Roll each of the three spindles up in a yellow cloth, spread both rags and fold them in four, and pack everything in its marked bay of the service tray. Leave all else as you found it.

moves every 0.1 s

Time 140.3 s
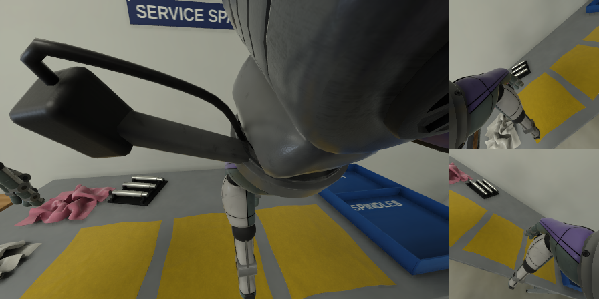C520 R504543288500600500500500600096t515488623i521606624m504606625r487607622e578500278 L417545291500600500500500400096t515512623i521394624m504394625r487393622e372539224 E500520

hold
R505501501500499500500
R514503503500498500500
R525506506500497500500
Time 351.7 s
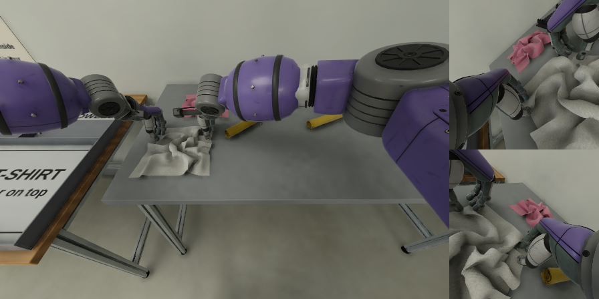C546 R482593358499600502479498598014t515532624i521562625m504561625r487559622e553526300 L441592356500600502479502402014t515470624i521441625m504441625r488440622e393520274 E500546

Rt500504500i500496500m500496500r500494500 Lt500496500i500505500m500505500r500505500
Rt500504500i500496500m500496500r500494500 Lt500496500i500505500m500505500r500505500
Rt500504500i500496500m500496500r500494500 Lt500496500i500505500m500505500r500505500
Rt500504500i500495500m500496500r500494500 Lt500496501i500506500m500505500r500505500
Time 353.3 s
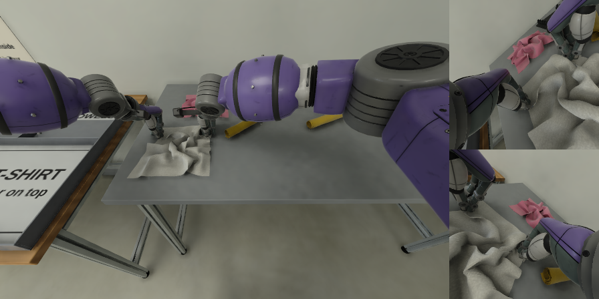C546 R482592358499600502479498598000t514543625i521549625m504548626r487547622e553526300 L441592356500600502479502402000t514459626i521452625m504452626r488453622e393520274 E500546

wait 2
R501499500 L499500500
R502495499 L499496499
R503489499501500500500 L499491499501500500500
R503485498 L499486499
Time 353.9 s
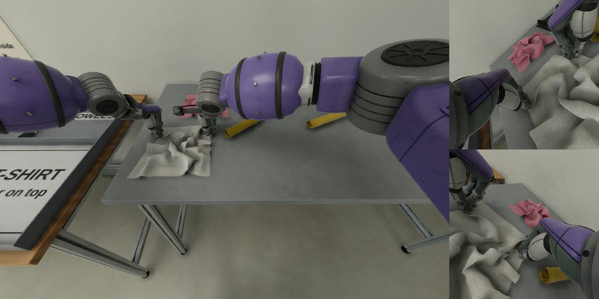C546 R483590357499600502479498598000t514543624i521550626m503548626r487547622e555525299 L441590355500600502479502402000t514459626i521452625m504452626r488453622e393519273 E500546

R504483497502500500500m501498498 L500483498502500499500
R504484497 L500483498
R504484498501500500500 L500484499501500500500
R503484498501500500500e505488498 L500484499501500500500t501497499i500501500m500499499r500498500
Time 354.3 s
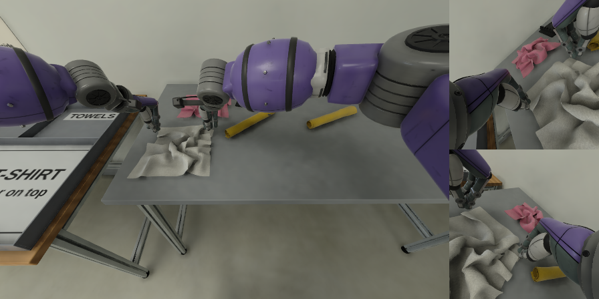C546 R484584356499600504479496598000t514543624i521550626m504549625r487547622e558521299 L441584355501600504479504402000t514459626i521452625m504452626r488453622e391517271 E500546

R504484497t502503499i500499499m500500499r500504500e506488498 L500484499501500500500t501498499i500498501m500497500r500496500
R504484497501500501500t501502500m500501500e506490497 L499484498501500500500
R503487498501500501500t501502499 L500486499502500500500m500499500
R502491499501500500500t501503499 L500492499t501497499i500502499m500500499
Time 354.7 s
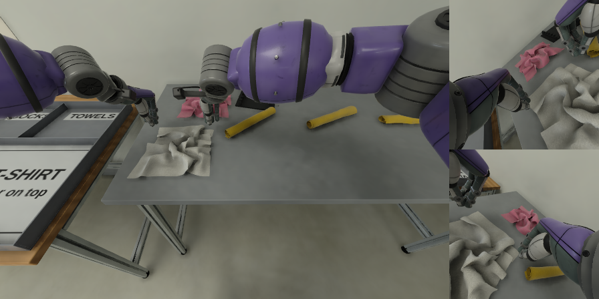C546 R486577355498600506479494598000t514543625i522552626m504550625r487550622e560517298 L441577354501600506479506403000t514459625i521449626m504449626r488450622e390516269 E500546

L500495500t501496499
R500499500t501504498m500499499 Lm500501499
L500500500t501495498
Li499503499
hold
Lt501495499
